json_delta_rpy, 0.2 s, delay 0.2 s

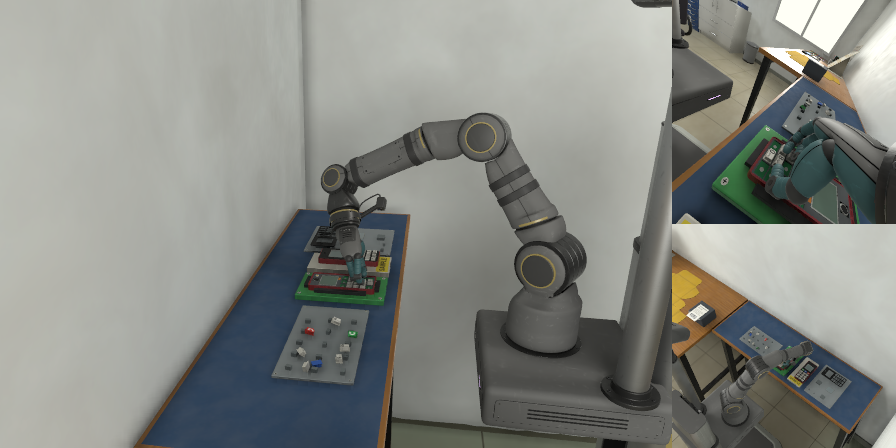R 411 -17 25, -28 0 -96, -2 100 0, 10, tips 15 24 91, 14 56 91, 5 37 62. Base. Camera 277 1026 538, 17 -92 -35, -98 -18 0

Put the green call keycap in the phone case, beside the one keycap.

{"arm": {"position": {"x": 0.2, "y": 8.7, "z": 10.2}, "rotation": {"roll": -3.6, "pitch": -2.1, "yaw": -3.0}, "grip": 0.14}}
